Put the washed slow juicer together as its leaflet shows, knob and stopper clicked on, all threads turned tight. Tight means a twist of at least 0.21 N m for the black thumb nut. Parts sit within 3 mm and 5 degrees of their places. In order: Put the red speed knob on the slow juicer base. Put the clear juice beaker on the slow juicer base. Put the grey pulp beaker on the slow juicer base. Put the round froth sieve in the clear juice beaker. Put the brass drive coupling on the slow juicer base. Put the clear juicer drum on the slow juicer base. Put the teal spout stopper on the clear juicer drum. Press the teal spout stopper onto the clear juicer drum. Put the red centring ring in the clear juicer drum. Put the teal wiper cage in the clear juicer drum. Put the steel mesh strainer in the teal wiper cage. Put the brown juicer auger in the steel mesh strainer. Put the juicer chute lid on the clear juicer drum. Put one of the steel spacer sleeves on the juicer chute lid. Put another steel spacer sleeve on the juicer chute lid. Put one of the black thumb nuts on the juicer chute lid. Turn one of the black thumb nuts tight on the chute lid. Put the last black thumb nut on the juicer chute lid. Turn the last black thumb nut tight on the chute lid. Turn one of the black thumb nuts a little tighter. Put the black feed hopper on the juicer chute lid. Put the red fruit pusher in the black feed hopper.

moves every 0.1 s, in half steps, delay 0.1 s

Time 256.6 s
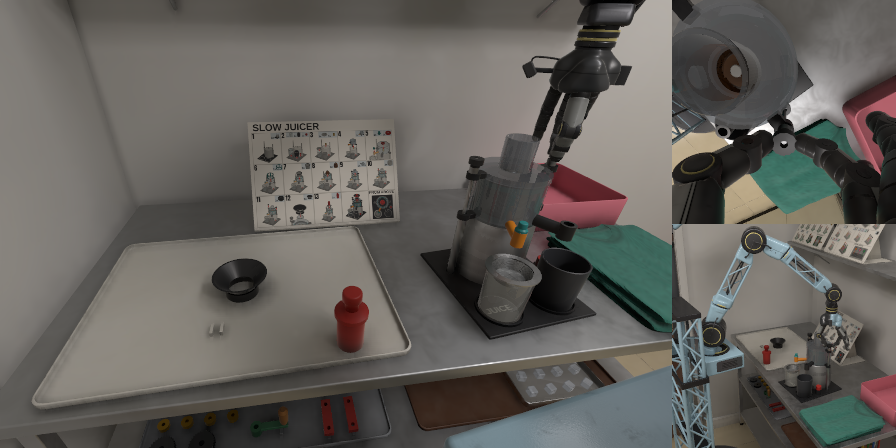C531 R616555417500600500550500587020t500477675i530594676m500520677r470594676e594421324

R500502500498594501500
R499502498498594501500
R499502498500594500500
R499502498500594500500
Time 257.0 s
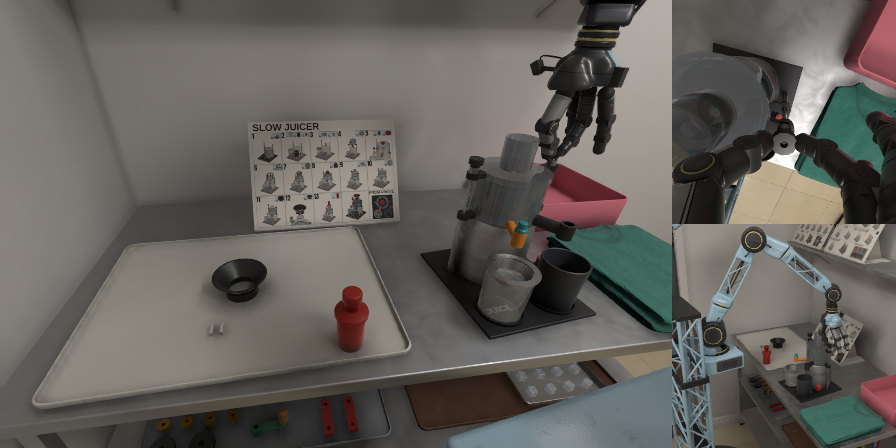C531 R616555417500600500593500538020t500477675i530594676m500521677r470594676e589421325

R499502498500594500500e483502505
R500502500500594500500
R499502498500594500500
R498502499500594500500
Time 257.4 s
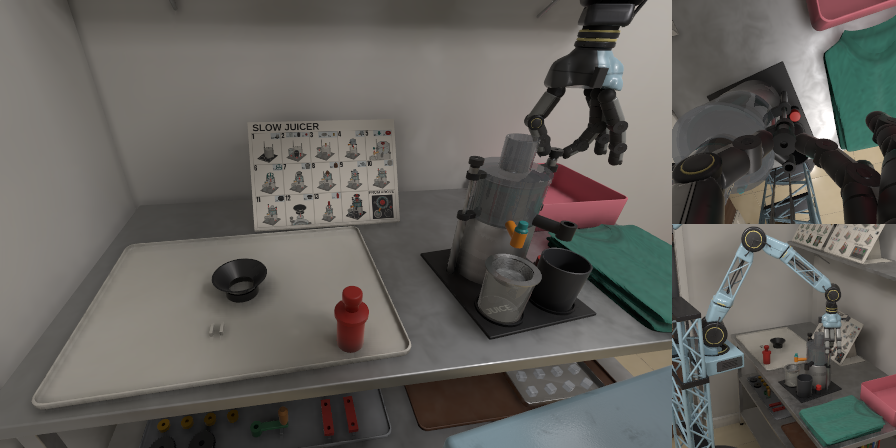C531 R616555417500600500596500473020t500477675i530594676m500520677r470594676e585421326

R498502499500594500500
R499502498500596500500
R500500500500576500500t500506498m500490497
R500498500500540500500t500501500m500500501
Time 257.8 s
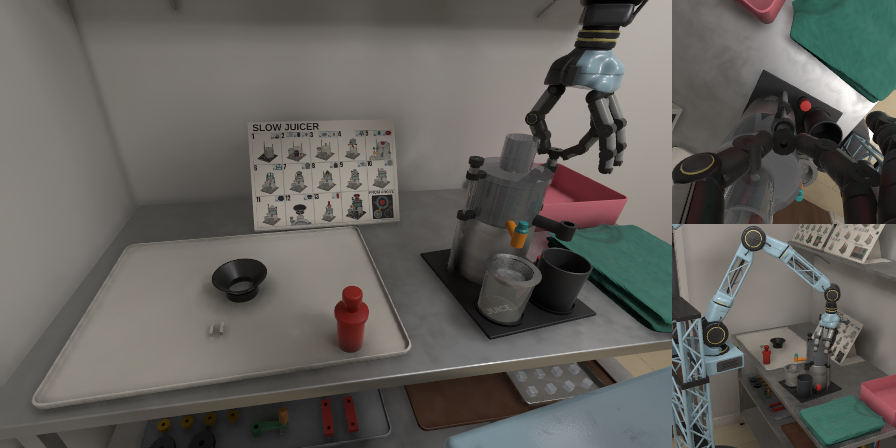C531 R616555417500600500558500419020t500477675i530594676m500520677r470594676e580422327

Rt500499500m500501500
hold
R500500500500480500500t500499499m500500499
R500500500500446500500m500501500
